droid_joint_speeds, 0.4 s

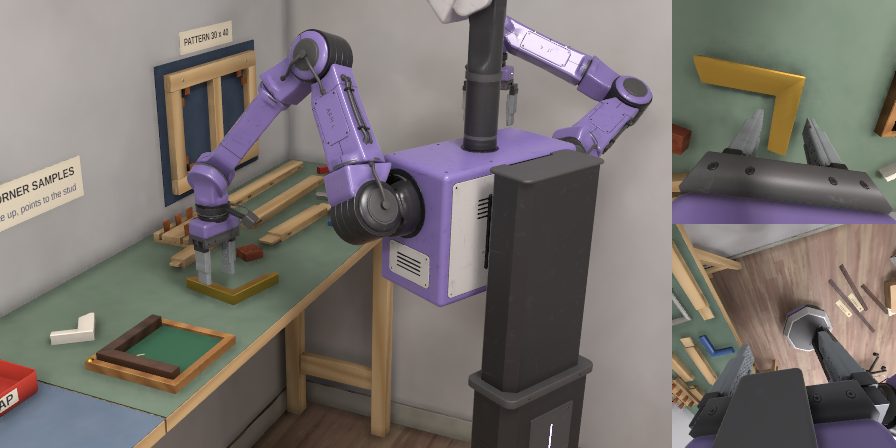R joints 161 76 53 114 56 150 -139, 370 -356 282, 0 0 -100, -90 -43 0, 94. L joints 151 -7 -22 118 39 -45 -10, 427 354 50, 0 0 -100, -27 96 0, 56. Torso joints 727. Base. Camera -996 1087 761, 75 -55 -36, -59 -81 0

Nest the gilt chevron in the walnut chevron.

[0.01, 0.00, 0.00, 0.00, 0.00, 0.01, 0.00, 0.00, -0.12, 0.07, 0.03, -0.01, -0.02, 0.16, -0.08, 0.49, 0.000, 0.000, 0.000, 0.000]
